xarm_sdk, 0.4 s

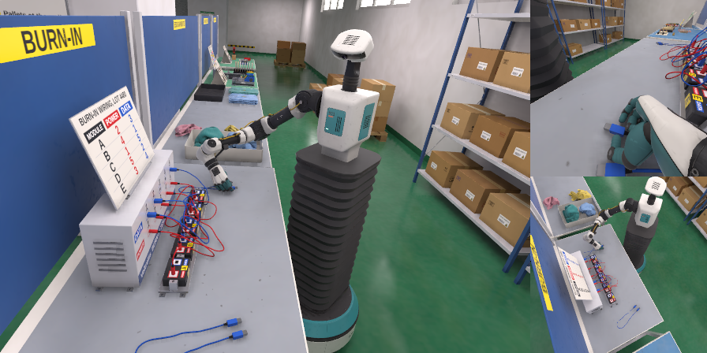R 298 -375 853, -47 33 -82, 57 82 0, 14, tips 17 27 106, 18 67 107, 6 44 74, -10 40 67, -22 39 60. Base. Camera 1276 612 1619, -70 -56 -44, -65 75 8
arm.set_servo_cartesian([298.0, -375.1, 852.7, 179.7, -34.8, 145.3])
arm.set_gripper_position(120)
arm.move_thumb(17.3, 26.8, 105.9)
arm.move_index(17.7, 67.1, 107.3)
arm.move_middle(6.1, 43.6, 74.3)
arm.move_ring(-9.8, 40.2, 66.5)
arm.move_little(-21.5, 39.2, 60.0)
base.move(0.0, 0.0, 0.0)

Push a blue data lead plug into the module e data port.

arm.set_servo_cartesian([297.6, -375.4, 843.9, 179.7, -34.8, 145.3])
arm.set_gripper_position(68)
arm.move_thumb(17.3, 30.8, 105.9)
arm.move_index(17.7, 63.1, 107.3)
arm.move_middle(6.1, 43.6, 74.4)
arm.move_ring(-9.8, 40.2, 66.6)
arm.move_little(-21.3, 39.2, 60.0)
